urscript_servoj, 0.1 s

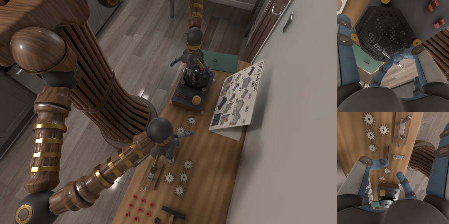R joints 80 85 -86 131 89 -97 -81, 494 -381 1136, 0 0 -100, -67 75 0, 40, tips 0 -30 179, 144 0 159, 0 30 179, -146 0 157. L joints 43 104 -114 126 -96 65 -13, 541 171 1026, 4 5 -100, -9 -99 -6, 8, tips 0 14 162, 132 0 169, 0 -14 163, -131 0 168. Torso joints 435. Base. Camera 563 -538 1938, -10 39 -91, 98 22 -2
servoj([1.3948, 1.4767, -1.4961, 2.2891, 1.5469, -1.6870, -1.4104]) # right
rq_move(202) # right
set_thumb([0.000, -0.030, 0.179]) # right
set_index([0.144, 0.000, 0.159]) # right
set_middle([0.000, 0.030, 0.179]) # right
set_ring([-0.146, 0.000, 0.157]) # right
servoj([0.7455, 1.8120, -1.9922, 2.1988, -1.6686, 1.1384, -0.2286]) # left
rq_move(244) # left
set_thumb([0.000, 0.014, 0.162]) # left
set_index([0.132, 0.000, 0.169]) # left
set_middle([0.000, -0.014, 0.163]) # left
set_ring([-0.131, 0.000, 0.168]) # left
set_torso([0.435])
set_base([0.000, 0.000, 0.0000])

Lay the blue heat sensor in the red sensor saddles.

servoj([1.3965, 1.4760, -1.4956, 2.2899, 1.5472, -1.6862, -1.4113]) # right
set_index([0.147, 0.000, 0.157]) # right
servoj([0.5996, 1.8016, -1.9753, 2.1875, -1.6740, 1.1844, -0.1135]) # left
rq_move(248) # left
set_thumb([0.000, 0.013, 0.161]) # left
set_index([0.132, 0.000, 0.168]) # left
set_middle([0.000, -0.012, 0.161]) # left
